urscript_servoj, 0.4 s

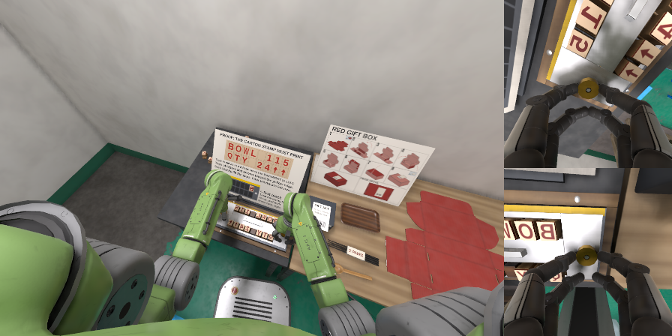R joints -19 -35 57 69 143 120 -103, 338 -91 868, -12 2 -99, -15 -99 0, 29, tips 19 -24 147, 18 21 147, -18 14 146, -18 -13 146. L joints -5 -33 68 52 28 -108 54, 409 199 866, -3 12 -99, -97 -25 0, 26, tips 18 21 146, 18 -21 146, -18 -5 140, -18 7 141. Torso joints 841. Base. Head 8 55. Camera 103 10 1677, 57 8 -82, 14 -99 0
servoj([-0.3379, -0.6183, 0.9998, 1.2094, 2.4887, 2.0930, -1.7949]) # right
rq_move(197) # right
set_thumb([0.019, -0.024, 0.147]) # right
set_index([0.018, 0.021, 0.147]) # right
set_middle([-0.018, 0.014, 0.146]) # right
set_ring([-0.018, -0.013, 0.146]) # right
servoj([-0.0825, -0.5756, 1.1862, 0.9032, 0.4918, -1.8891, 0.9392]) # left
rq_move(203) # left
set_thumb([0.018, 0.021, 0.146]) # left
set_index([0.018, -0.021, 0.146]) # left
set_middle([-0.018, -0.005, 0.140]) # left
set_ring([-0.018, 0.007, 0.141]) # left
set_torso([0.841])
set_base([0.000, 0.000, 0.0000])
set_head([0.1403, 0.9588])

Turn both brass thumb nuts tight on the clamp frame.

servoj([-0.3261, -0.5991, 0.9436, 1.2606, 2.5272, 2.0805, -1.4756]) # right
rq_move(236) # right
set_thumb([0.019, 0.011, 0.131]) # right
set_index([0.018, -0.019, 0.125]) # right
set_middle([-0.018, -0.020, 0.126]) # right
set_ring([-0.018, 0.020, 0.126]) # right
servoj([-0.0862, -0.5805, 1.1540, 0.9542, 0.4669, -1.8547, 0.6486]) # left
rq_move(237) # left
set_thumb([0.018, -0.008, 0.132]) # left
set_index([0.018, 0.019, 0.124]) # left
set_middle([-0.018, 0.017, 0.128]) # left
set_ring([-0.018, -0.015, 0.129]) # left
set_base([0.000, 0.000, 0.0002])
